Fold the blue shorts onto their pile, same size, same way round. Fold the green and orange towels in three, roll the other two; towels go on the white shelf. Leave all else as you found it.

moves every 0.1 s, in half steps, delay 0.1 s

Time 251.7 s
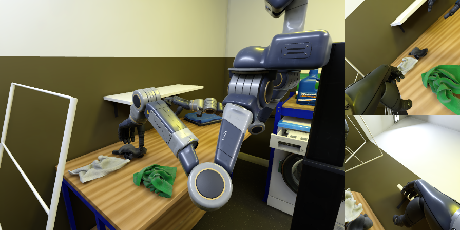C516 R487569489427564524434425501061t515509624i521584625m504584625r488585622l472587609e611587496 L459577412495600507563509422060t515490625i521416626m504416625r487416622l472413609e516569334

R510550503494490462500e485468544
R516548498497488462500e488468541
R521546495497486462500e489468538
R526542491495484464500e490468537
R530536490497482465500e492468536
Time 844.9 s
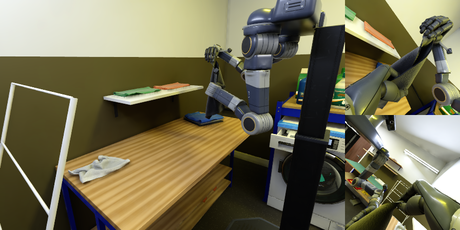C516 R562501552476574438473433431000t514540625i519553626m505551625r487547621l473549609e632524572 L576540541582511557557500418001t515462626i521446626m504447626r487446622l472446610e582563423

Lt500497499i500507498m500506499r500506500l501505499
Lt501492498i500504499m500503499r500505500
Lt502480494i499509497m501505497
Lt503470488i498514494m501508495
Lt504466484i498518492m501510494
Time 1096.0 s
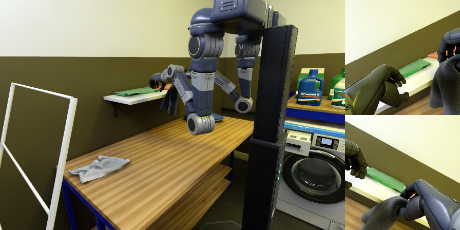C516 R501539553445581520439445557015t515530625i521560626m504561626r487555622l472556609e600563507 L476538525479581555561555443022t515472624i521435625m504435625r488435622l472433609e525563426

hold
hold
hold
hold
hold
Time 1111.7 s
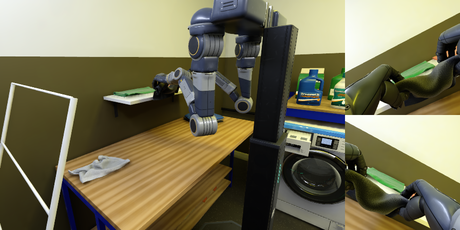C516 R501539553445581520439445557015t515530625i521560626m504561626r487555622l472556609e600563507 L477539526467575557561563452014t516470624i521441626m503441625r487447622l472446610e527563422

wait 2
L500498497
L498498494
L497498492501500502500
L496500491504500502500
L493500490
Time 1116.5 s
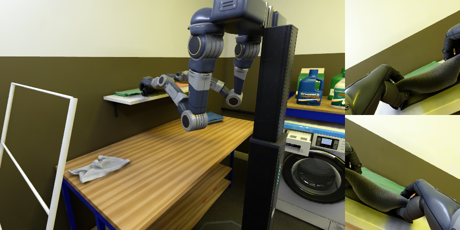C516 R481543571442578522441441555015t515530625i521560626m504561626r487555622l472556609e594558531 L455543541462570561558569457014t516469625i521441626m503441625r487447622l472446610e519562434

R494502505 L495502504r500501499
hold
R502500499
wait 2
R502498499498500497500 L500498497499500498500
R502498499495498494500 L499498498496500495500
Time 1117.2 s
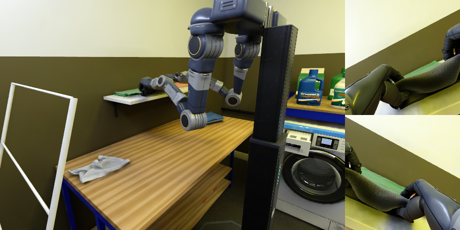C516 R480544572442579522441441556015t515530625i521560626m504561626r487555622l472556609e593557532 L454543541462570561558569457014t516469625i521441626m503441625r487447621l472446610e518562435

R499500498494498489500 L500498500492502493500
R500500500492498486500 L502500499490504490500
R500498500489496486500 L502500499489504488500
R499498498489496486500 L500498500486504488500
R500500497488496484500e484474542 L500500500486504488500
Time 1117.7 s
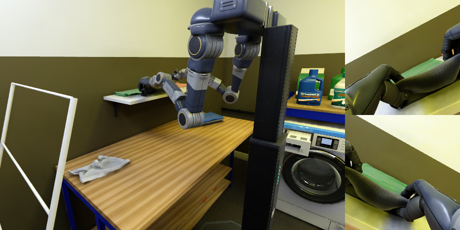C516 R480544572451586514434453558015t515530625i521560626m504561626r487555622l472556609e589553540 L454544541470578555562560450014t516470625i521441626m503442625r487447621l472446610e514560440

R502500499488496484500 L502500499486504488500
R500500500490496483500m500499500 L502500499486504488500
R499500498490496483500 L500500500488504487500
R500500500489496486500r500499500 L499500498488502487500
R499500498490496487500 L499500498487502490500
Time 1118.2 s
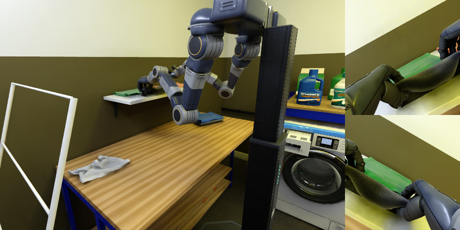C516 R480545572465594503426470560015t515530625i521560626m504561626r487555622l472556609e585546549 L454544542482587545567545441014t516470625i521441626m503442625r487447621l472446610e509557446

R499500498492496489500 L499500498491502492500r500501500
R500500500494498492500 L500498497495502494500
hold
L503498498499500498500
hold
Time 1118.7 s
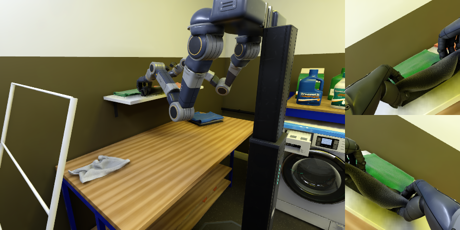C516 R480545572472596497422479560015t515530625i521560626m504561626r487554622l472556609e582543552 L454545541487591540568537437014t516470625i521441626m503442625r487448621l472446610e507556448

hold
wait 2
L499500498
hold
L500500497
L500500497
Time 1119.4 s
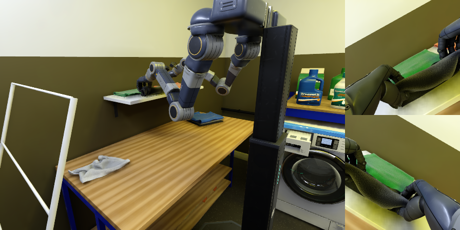C516 R480545572472596497423479560015t515530625i521560626m504561626r487554622l472556609e582543552 L454545541488591540568537437014t516470625i521441626m503442625r487448621l472446610e506556449

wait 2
Rt499500500i500501500m500502500r500503501l500503501 Lt499499500i500499500m500498501r500497501l499497501
R502500496499500498500t499488501i500514501m500514501r500512502l498516503 L500498497497502500500t499511500i500486501m500485502r499481503l498484503
Rt499475500i500528500m500524501r500532501l498529501 Lt499525500i500473501m500473502r499470502l498469501
R500498497t500474499i500529499m501526500r500533499l499528498 L500498497499500498500t500527499i500470499m501472499r500470500l500472498
Rm501519499r501523498l502520495 L502498499499500498500m501480498r502481498l502480495
Rr500511498l503511496 L503498498499500498500r501488498l502489496
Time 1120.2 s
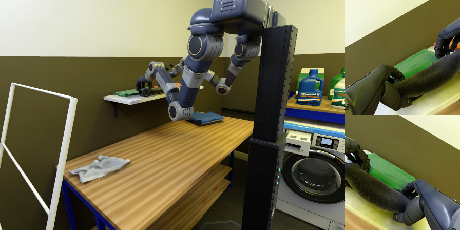C516 R480545572472596496422480560068t515505625i521589626m504587626r487587623l470587610e582543552 L453545541489592538568535436068t515495625i521412626m504413626r486416624l471416611e506555449

Rr500504499l502506498 L503498498499500498500r501493498l501490497
R503498498499500498500 L500498497499500498500
L500498497498500497500
R500498497 Lr500499500
L500498497499502498500
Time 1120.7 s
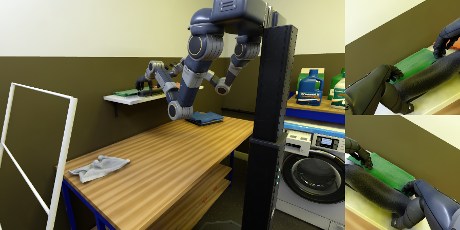C516 R480545572473596496422481560078t515500624i521593625m504593626r487594622l473595607e582542552 L454545541491593537569533435078t515500624i521407625m504407625r488406621l472405607e505554450

hold
L500498497499500498500
R502498496 L503498498496500498500
hold
R503498498499500498500 L502498499499500498500
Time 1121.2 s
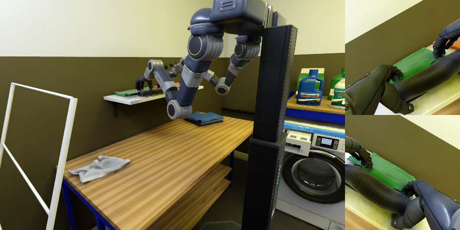C516 R480545571473596496422481560078t515500624i521593625m504593626r487594622l473595607e582542552 L454545541492594535569530434078t515500624i521407625m504407625r488406621l472405607e504554451

L500498497499500498500
R500498497 L500498497499502498500
L500498497499502498500
L500498497499500498500
R503498498500498497500 L500498497499500498500
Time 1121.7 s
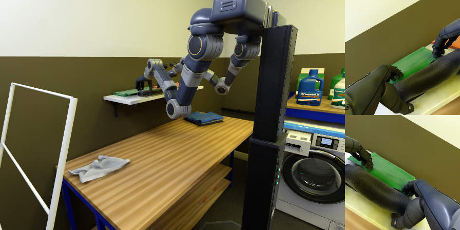C516 R480545571474596495422482560078t515500624i521593625m504593626r487594622l473595607e581542553 L454544541494594533569528433078t515500624i521407625m504407625r488406621l472405607e503553452

L502498499499500498500
R500498497500500500500 L502498499499500498500
R500498497 L502498496497500500500
L502498496
hold
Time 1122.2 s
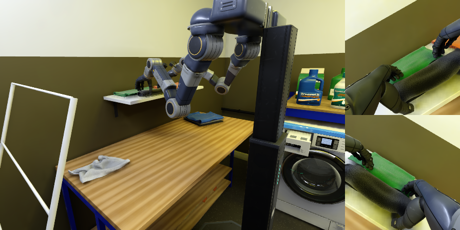C516 R480545571475597495422483559078t515500624i521593625m504593626r487594622l473595607e581542553 L454544541495595531569526433078t515500624i521407625m504407625r488406621l472405607e503552453

hold
hold
R502488496 L502488499
R502476496 L500478497
R502464496 L502468496
R503458498 L502462496
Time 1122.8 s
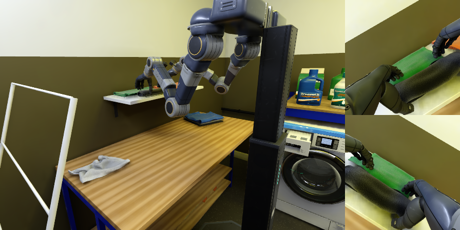C516 R481542571475597495422482559078t515500624i521593625m504593626r487594622l473595607e580540555 L454541541495595531569526433078t515500624i521407625m504407625r488406621l472405607e501551455

R502456496e488472521 L505458496
R504460495 L505460496
R506466495 L505466494
R507474492501500502500 L507474492
R512480489504500505500 L509480488503500500500
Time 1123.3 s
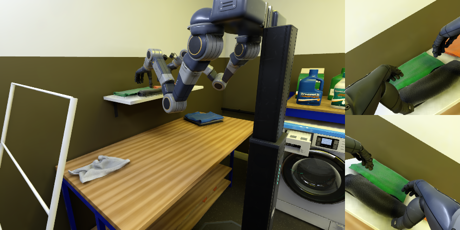C516 R481531571475597495422482559078t515500624i521593625m504593626r487594622l473595607e578535558 L455531540495595532569526433078t515500624i521407625m504407625r488406621l472405607e498547459

R518482487505502506500 L513482483504500502500
R523484483505502506500 L519486479
R529486481505502506500 L523486473502500503500
R533488478505502506500 L527486470
R538488474504502505500 L529488466502498503500
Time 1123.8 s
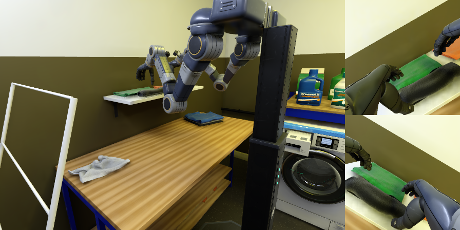C516 R487527567469595500424475560078t515500624i521593625m504593626r487594622l473595607e582538556 L459527535493594534569529434078t515500624i521407625m504407625r488406621l472405607e500549457

R543490471504500505500 L533492461504498502500
R546492468505500506500 L536492458504500502500
R547494470505502506500e530522483 L536494458502500503500
R543496471504502505500e528518484 L535496459
R537498475502500503500 L529498466501500502500
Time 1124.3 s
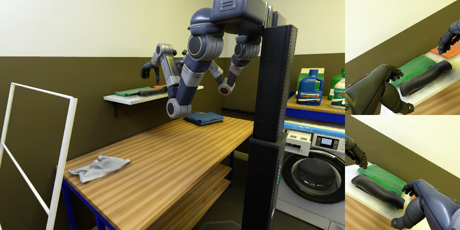C516 R499525560463593504426468560078t515500624i521593625m504593626r487594622l473595607e590545551 L468525525490592537569533435078t515500624i521407625m504407625r488406621l472405607e505554451

R527500483501500502500 L521498475
R514500489 L511500484
R504500495500500500500 L504500495
hold
hold
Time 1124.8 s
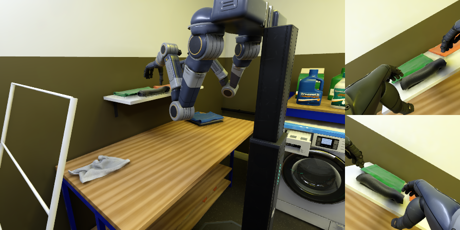C516 R503525557462592505427466560078t515500624i521593625m504593626r487594622l473595607e592547549 L472525521490592537568534435078t515500624i521407625m504407625r488406621l472405607e507555449

L510502490500502500500t500496500i500504500m500504500r500505500l500509502
L522504479501506502500t500488500i500512500m500512500r500513500l500510502
L532506469500510503500t500488500i500512500m500512500r500512500l500509501
L540510463500512503500t500498500i500501500m500501500r500505500l500502500
L545512459500514503500t500489500i499505500m500502500r500503500l500503500
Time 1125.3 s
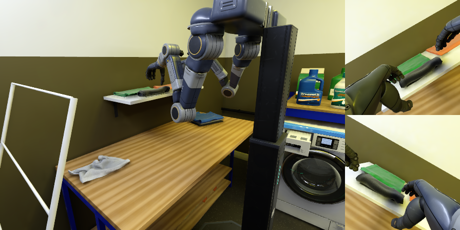C516 R503525557462592505427466560078t515500624i521593625m504593626r487594622l473595607e592547549 L477526516491592538564535432057t515489624i521418625m504418625r488418621l472416609e510558444

L546514458501516504500t500501500i500501500m499500500l500502500
L547514456501516504500t500490499i500507499m500505499
L548514457500514503500t500501500i500501500m500503500
L547514460500514503500t500492499i500504500
L543512463500514503500t500503500i500499500
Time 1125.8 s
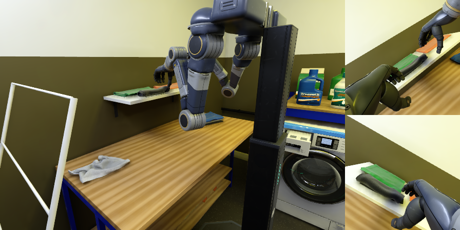C516 R503525557462592505427466560078t515500624i521593625m504593626r487594622l473595607e592547549 L489530505493592539553537424048t515483624i521421625m504420625r488420621l472418609e521563430

L532508469498510501500
L523506478498508501500i500498500
L513504488
hold
hold
